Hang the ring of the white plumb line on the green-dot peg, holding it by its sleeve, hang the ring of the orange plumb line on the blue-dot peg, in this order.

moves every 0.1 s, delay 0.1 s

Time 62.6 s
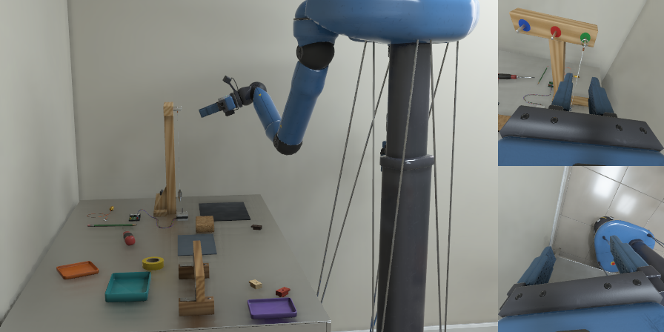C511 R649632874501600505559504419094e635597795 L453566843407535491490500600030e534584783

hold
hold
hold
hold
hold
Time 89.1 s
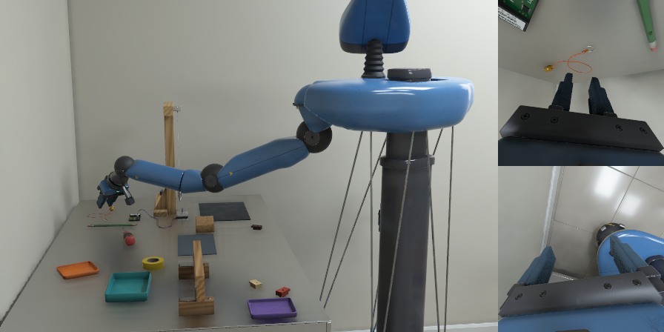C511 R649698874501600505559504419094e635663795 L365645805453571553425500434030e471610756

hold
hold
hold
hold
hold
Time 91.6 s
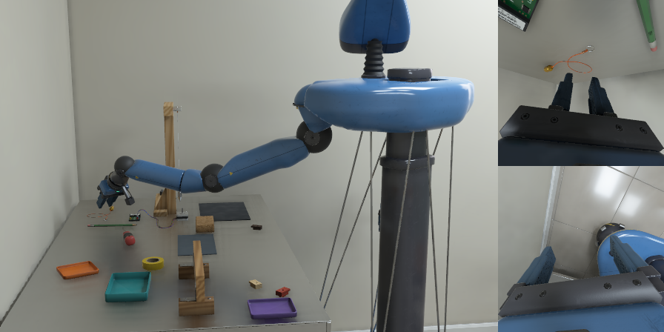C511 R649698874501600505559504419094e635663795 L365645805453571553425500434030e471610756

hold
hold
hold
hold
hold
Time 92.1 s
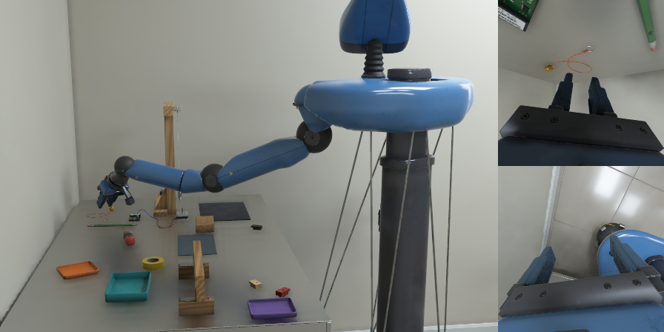C511 R649698874501600505559504419094e635663795 L365645805453571553425500434030e471610756

hold
hold
hold
hold
hold
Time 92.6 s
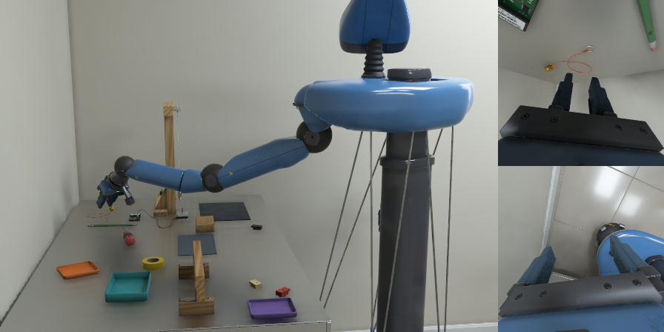C511 R649698874501600505559504419094e635663795 L365645805453571553425500434030e471610756

L500503501
L500507501
L500513502500499500500
L500518503
L500518503500499500500
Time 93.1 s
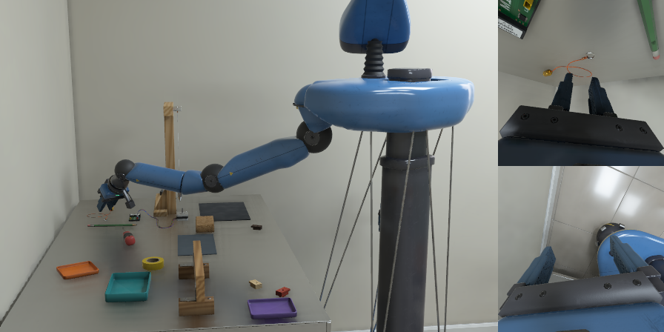C511 R649698874501600505559504419094e635663795 L365649806453571553425500433030e471610757

L500514501
L501511500
L500508500
L500506500
L500503500
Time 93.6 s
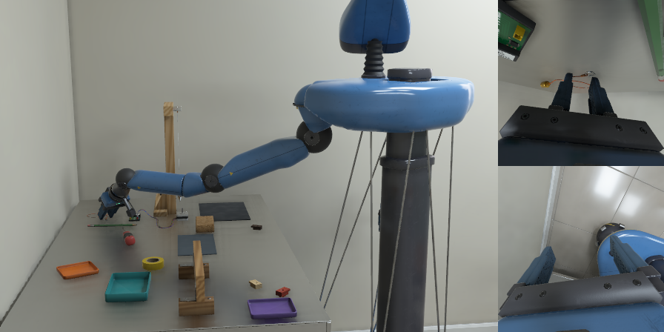C511 R649697874501600505559504419094e635663795 L365656807453571552426500433030e471610757

hold
hold
L500502500500500500495
hold
hold
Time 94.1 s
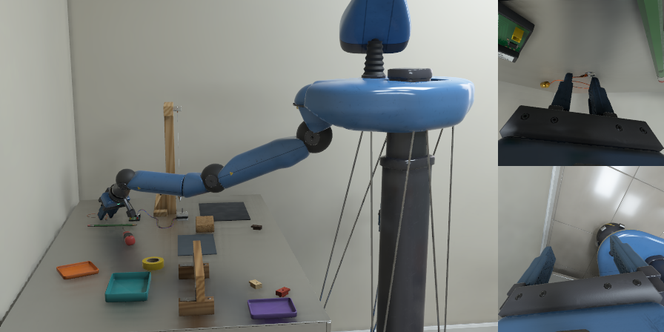C511 R649698874501600505559504419094e635663795 L365656807452570553426500433030e471610757

hold
hold
L500502500500500500495
hold
L500502500500500499495
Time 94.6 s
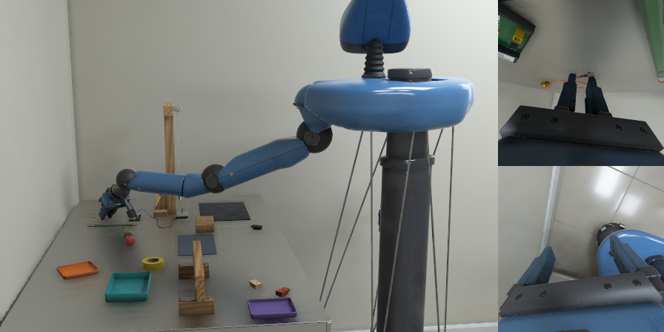C511 R649698874501600505559504419094e635663795 L366656807452570553426500433020e471611757

hold
L500502500499500500495
hold
L500502500500500500497
hold
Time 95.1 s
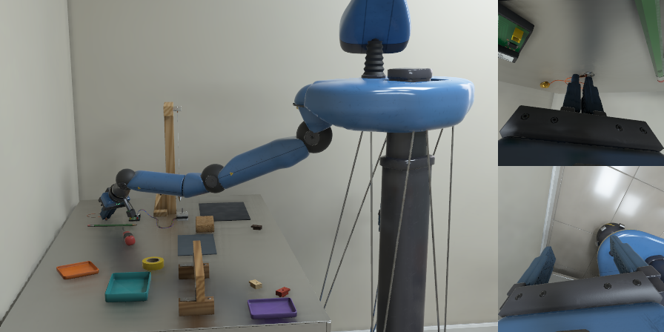C511 R649698873501600505559504419094e635663795 L366656807452571553426500433004e471611757

L499502500500500500497
hold
L500502500
L500502500500500499505
hold
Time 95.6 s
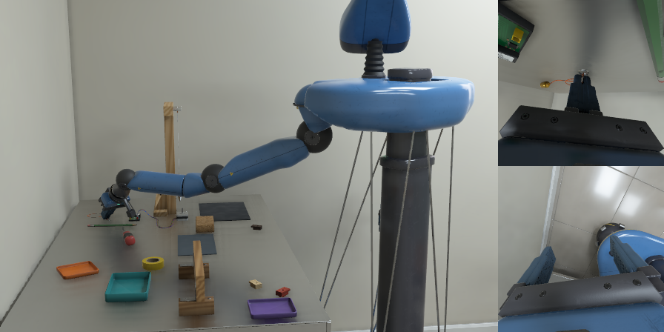C511 R649698874501600505559504419094e635663795 L365656807452570553426500433002e471611757

hold
hold
hold
hold
hold
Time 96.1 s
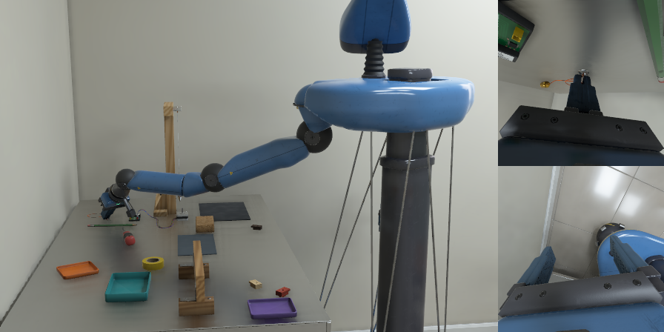C511 R649698874501600505559504419094e635663795 L365656807453570553426500433003e471610757

hold
hold
hold
hold
hold
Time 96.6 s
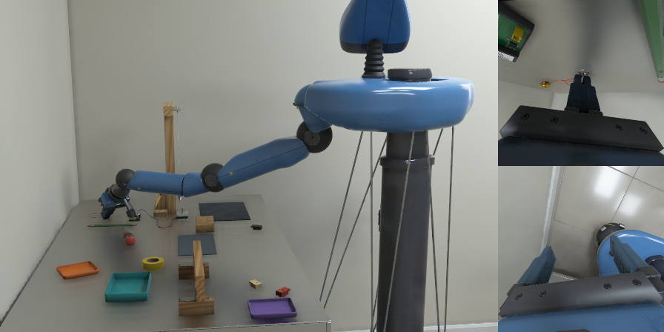C511 R649698874501600505559504419094e635663795 L365656807453570553426500433003e471610757

hold
hold
hold
hold
hold
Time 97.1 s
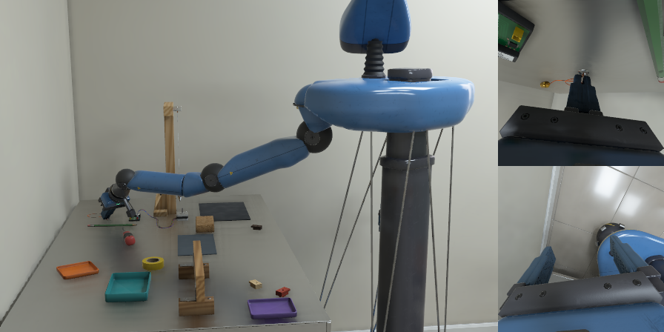C511 R649698874501600505559504419094e635663795 L365656807453570553426500433003e471610757

hold
hold
hold
hold
hold
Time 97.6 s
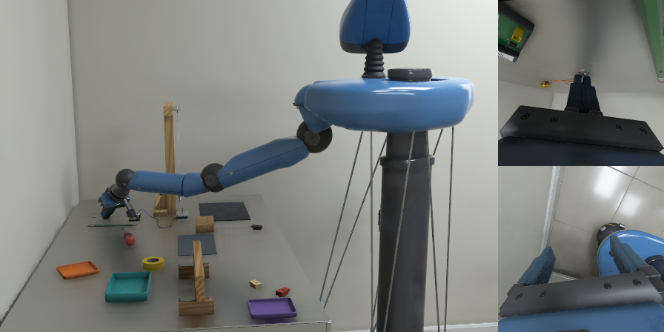C511 R649698874501600505559504419094e635663795 L365656807453570553426500433003e471610757

hold
hold
hold
hold
hold
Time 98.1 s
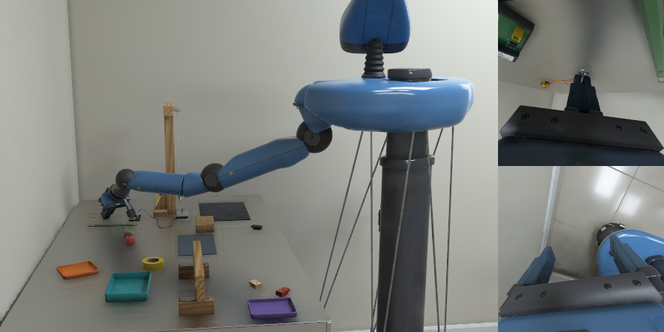C511 R649698874501600505559504419094e635663795 L365656807453570553426500433003e471610757

hold
hold
hold
hold
hold
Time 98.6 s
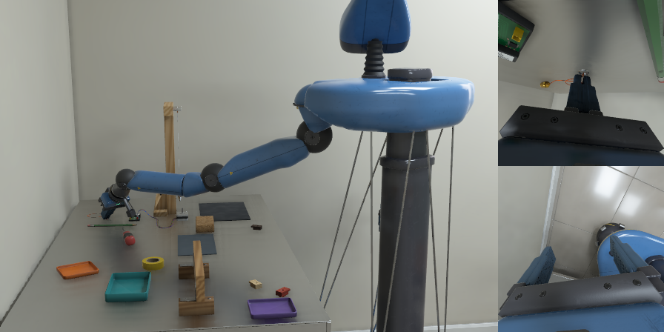C511 R649698874501600505559504419094e635663795 L365656807453570553426500433003e471610757

hold
hold
hold
hold
hold
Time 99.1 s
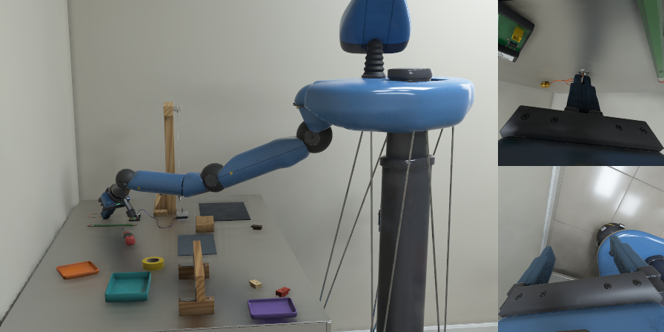C511 R649698874501600505559504419094e635663795 L365656807453570553426500433003e471610757

hold
hold
hold
hold
hold
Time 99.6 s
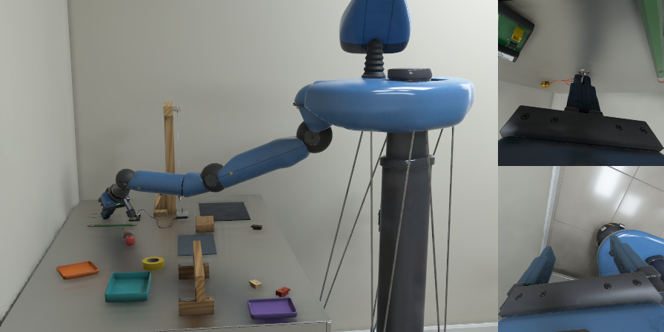C511 R649698874501600505559504419094e635663795 L365656807453570553426500433003e471610757

hold
hold
hold
hold
hold
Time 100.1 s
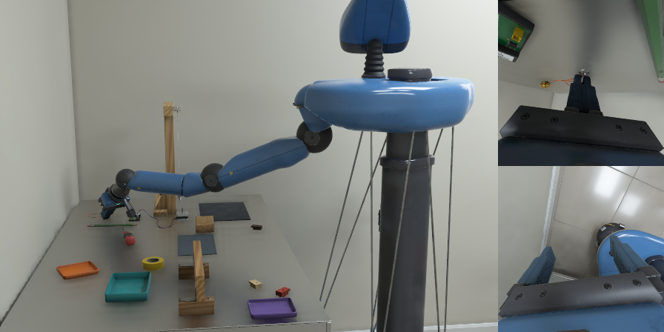C511 R649698874501600505559504419094e635663795 L365656807453570553426500433003e471610757

hold
hold
hold
hold
hold
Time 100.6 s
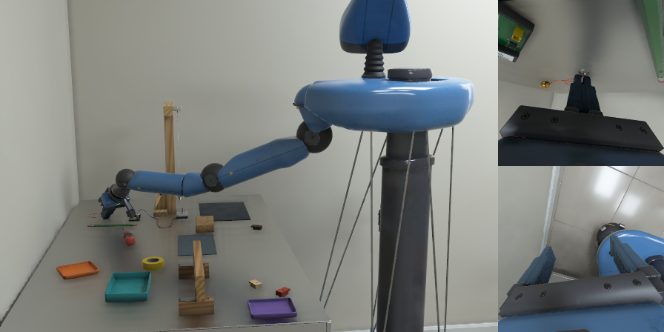C511 R649698874501600505559504419094e635663795 L365656807453570553426500433003e471610757

hold
hold
hold
hold
hold
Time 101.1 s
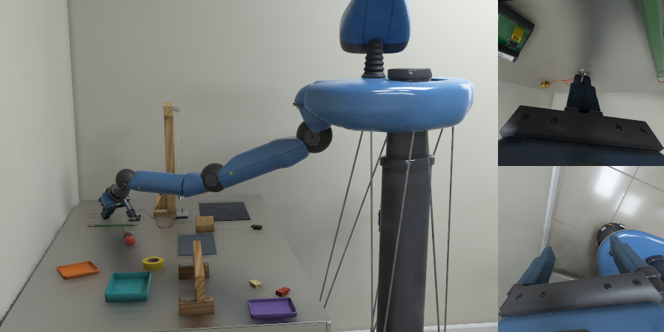C511 R649698874501600505559504419094e635663795 L365656807453570553426500433003e471610757

hold
hold
hold
hold
hold
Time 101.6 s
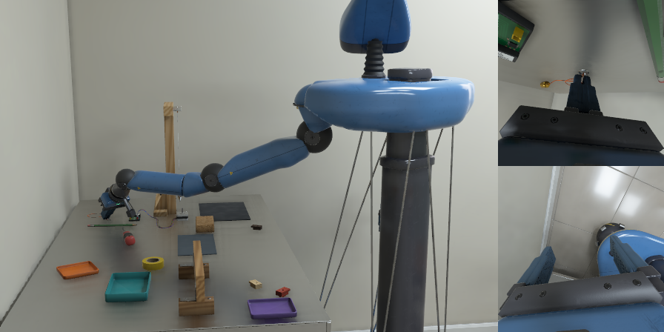C511 R649698874501600505559504419094e635663795 L365656807453570553426500433003e471610757

hold
hold
hold
hold
hold
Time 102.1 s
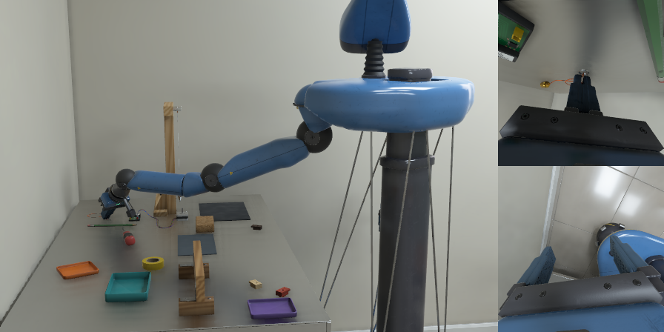C511 R649698874501600505559504419094e635663795 L365656807453570553426500433003e471610757

hold
hold
hold
hold
hold
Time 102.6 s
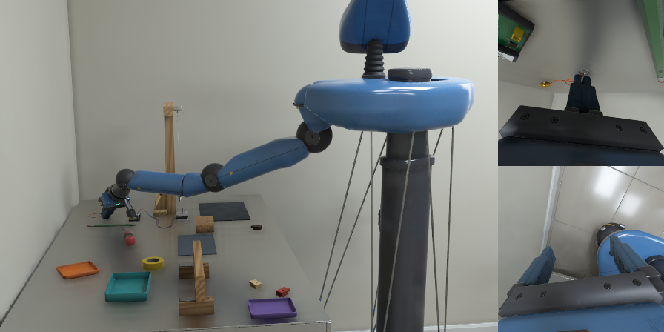C511 R649698874501600505559504419094e635663795 L365656807453570553426500433003e471610757

hold
hold
hold
hold
hold
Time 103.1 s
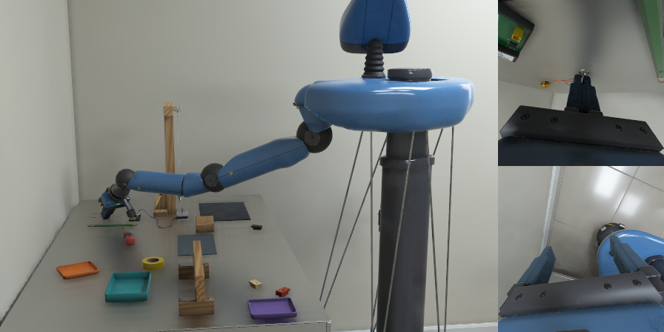C511 R649698874501600505559504419094e635663795 L365656807453570553426500433003e471610757

hold
hold
hold
hold
hold
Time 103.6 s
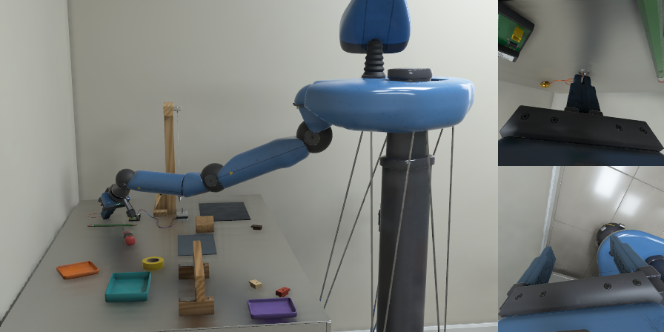C511 R649698874501600505559504419094e635663795 L365656807453570553426500433003e471610757

hold
hold
hold
hold
hold
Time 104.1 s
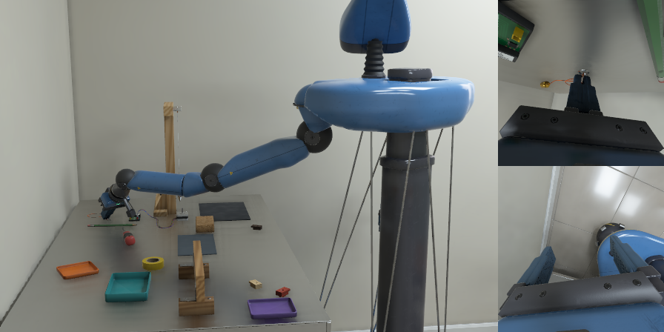C511 R649698874501600505559504419094e635663795 L365656807453570553426500433003e471610757

hold
hold
hold
hold
hold
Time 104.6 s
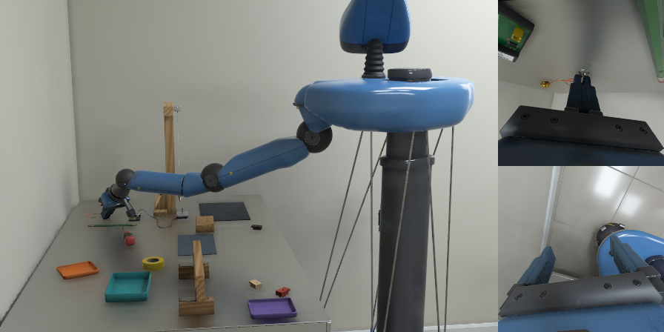C511 R649698874501600505559504419094e635663795 L365656807453570553426500433003e471610757

hold
hold
hold
hold
hold
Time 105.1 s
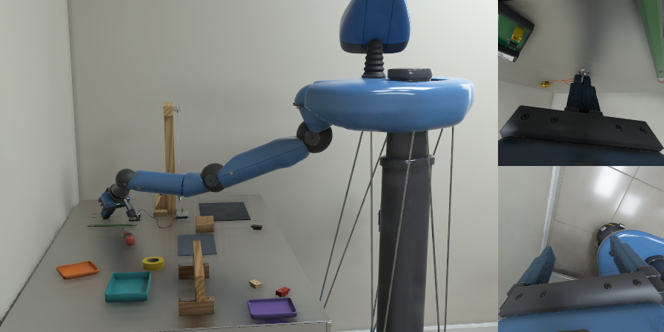C511 R649698874501600505559504419094e635663795 L365656807453570553426500433003e471610757

hold
hold
hold
hold
hold
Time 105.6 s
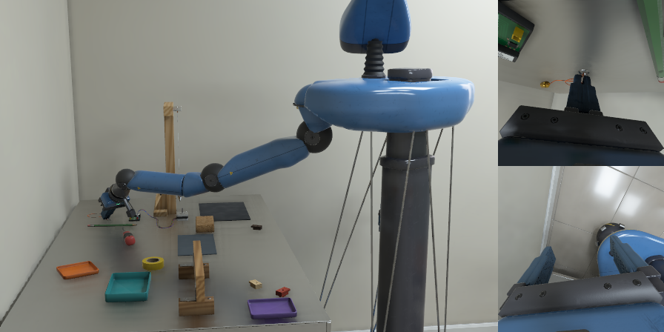C511 R649698874501600505559504419094e635663795 L365656807453570553426500433003e471610757

hold
hold
hold
hold
hold
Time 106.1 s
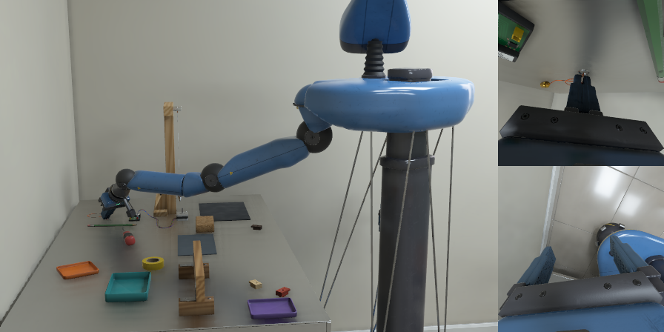C511 R649698874501600505559504419094e635663795 L365656807453570553426500433003e471610757

L500498500
L500494500
L500485500499500501500
L501476498498501502500
L503468495496504504500
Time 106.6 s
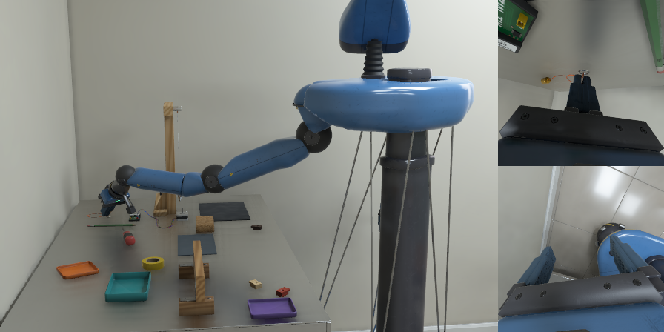C511 R648697874501600505559503419094e635663795 L365652806452571552426499433003e471611757

L504462492492507507500
L507458488488510511500
L508454484484513514500
L509452482481515515500
L509452482480516515500
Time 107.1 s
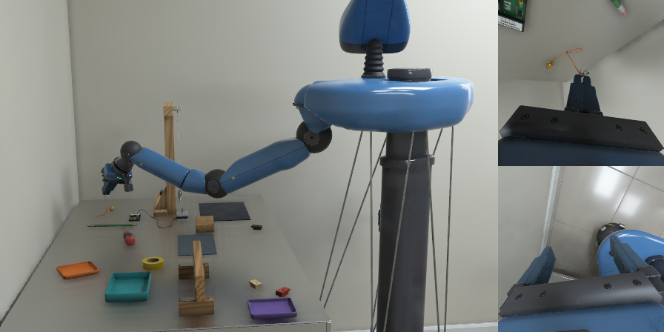C511 R649697874501600505559504419094e635663795 L369629800447571546418471451003e473615756

L509454482480516515500
L508454483479516514500
L507454484478516513500
L507455486478516513500
L507457486478516512500
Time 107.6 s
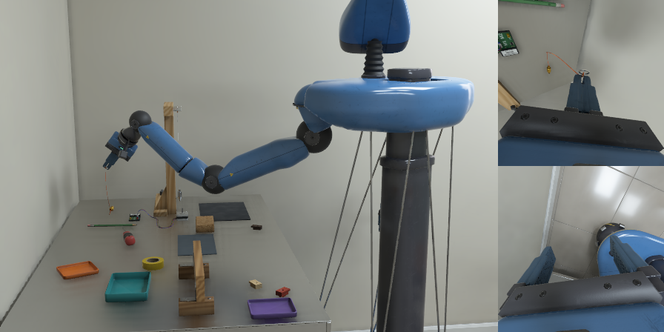C511 R649697874501600505559504419094e635663795 L373604790439572534422437495003e471611756

L507458486478516512500
L506462487477516511500
L505467489477515510500
L504472494477515509500
L502477500476515509500
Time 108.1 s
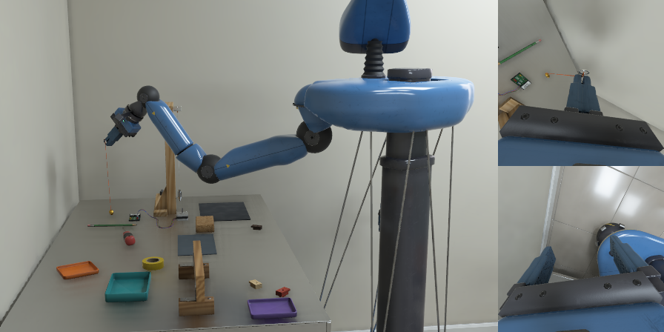C511 R649697874501600505559504419094e635663795 L377583784433570523443431545003e468603758

L499485510476515508500
L497490520476515508500
L496493525475515507500
L496492525475514506500
L497486518475514506500
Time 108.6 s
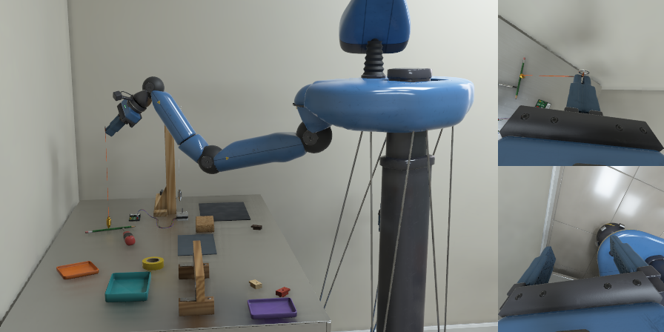C511 R649698874501600505559504419094e635663795 L376576792428568511472457585003e468596766

L499479510475514505500
L500475503477513504500
L500474499481511503500
L500479499487507502500
L500486499492504501500
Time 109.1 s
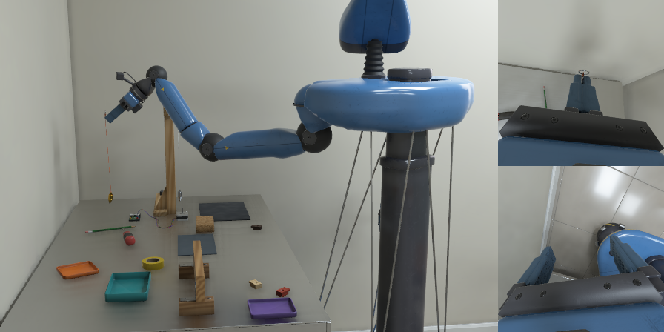C511 R649698874501600505559504419094e635663795 L375565796424565500496495600003e469587774

L500493499496502501500
hold
L500500499500500500500
hold
L501499500
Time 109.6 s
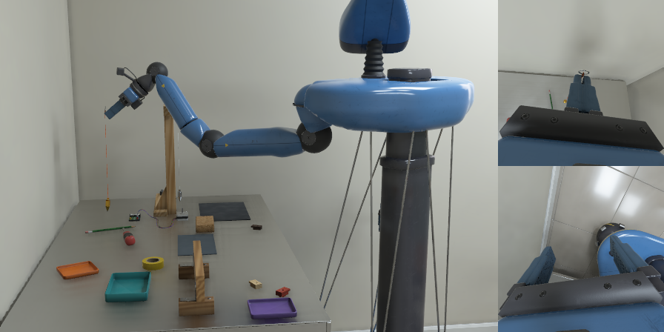C511 R649697874501600505559504419094e635663795 L375562796423564499499500600003e469584775

hold
hold
hold
hold
hold
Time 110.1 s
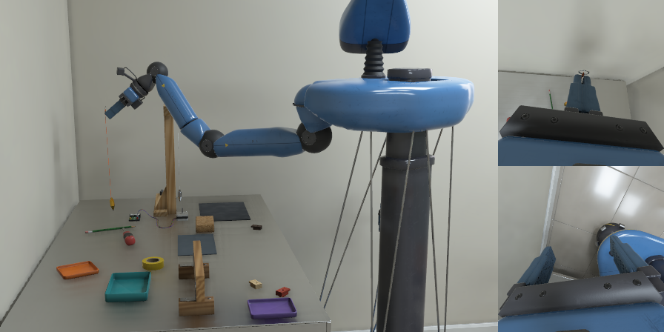C511 R649698874501600505559504419094e635663795 L375562796423564499499500600003e469584775

hold
hold
hold
R500498499 L501498500
R500494499e500494500 L501494500e500494500
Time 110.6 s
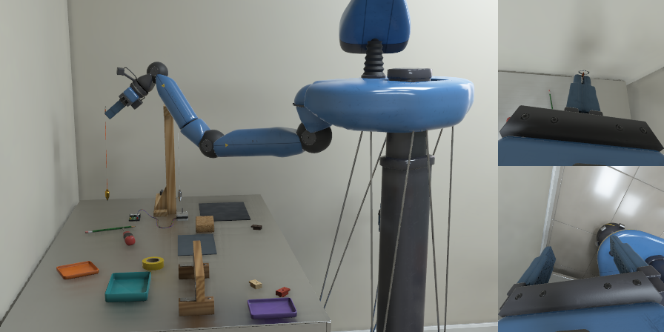C511 R649697874501600505559504419094e635663795 L375562796423564499499500600003e469584775

R500489500e500488500 L500488500e500488500
R501484500e500482500 L500482500e500482500
R501479500e500480500 L501478499e500479500
R500474500e500479502 L501473500e500475500
R500475500e500480502 L500475500e500475500
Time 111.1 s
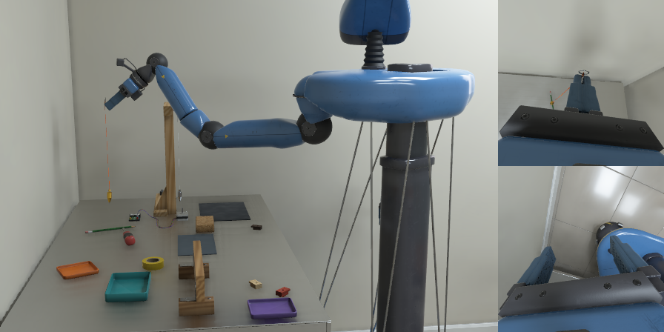C511 R649689873501600505559504419094e635656795 L375553796423564499499500600003e469577775

R500478500e500480501 L500478500e500478500
R500480500e500480500 L500481500e500481500
R500479500e500480500 L500480500e500480500
R500481500e500480500 L500481500e500481500
R500481500e500480500 L501480499e500481500
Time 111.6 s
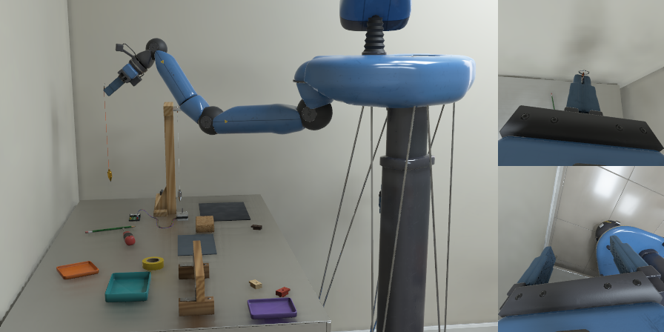C511 R649676873501600505559504419094e636644796 L375541796423564499499500600003e469564775

R500480500e500480500 L501479499e500480500
R500479500e500480500 L500479500e500479500
R500480500e500480500 L500480500e500480500
R501481500e500480499 L501480500e500481500
R501480500e500480499 L501480500e500480500
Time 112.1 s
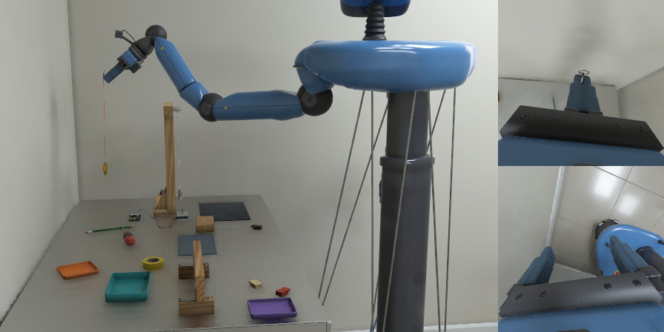C511 R648665874501600505559504419094e636633796 L375530796423564499499500600003e469553775

R500479499e500480500 L500479500e500479500
R500480500e500480500 L500480500e500480500
R500481500e500480499 L500481500e500481500
R500484500e500480498 L500484500e500484500
R500489500e500483498 L500488500e501488500
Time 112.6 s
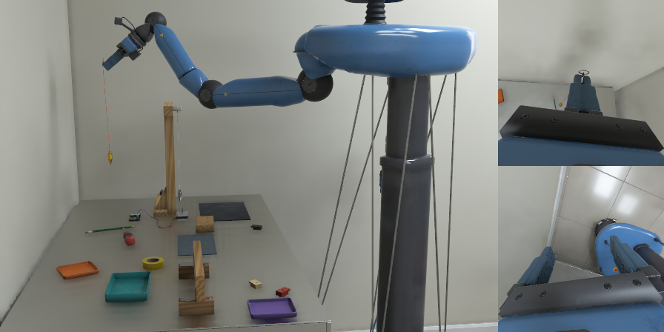C511 R649654873501600505559504419094e636622796 L375519796423564499499500600003e469542775

R500495500
hold
hold
hold
L501498499
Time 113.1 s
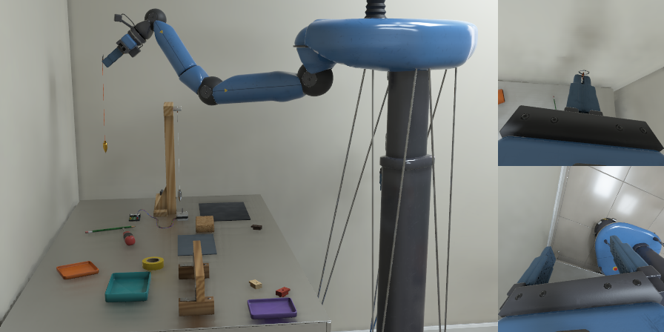C511 R648652873501600505559503419094e635618795 L375517796423564499499500600003e469539775

hold
hold
hold
hold
hold
